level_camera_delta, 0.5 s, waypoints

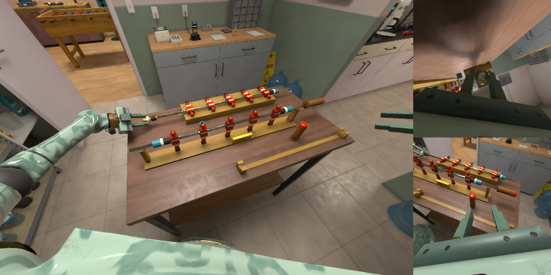R 558 300 318, -52 51 69, 65 -29 70, 42. L -302 469 501, 72 45 54, -28 -52 81, 30. Base. Head 7 50. Camera 521, 0 77 64, 100 0 0

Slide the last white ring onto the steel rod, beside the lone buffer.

R500500500 L501500501500500500515 B500500500 E501500
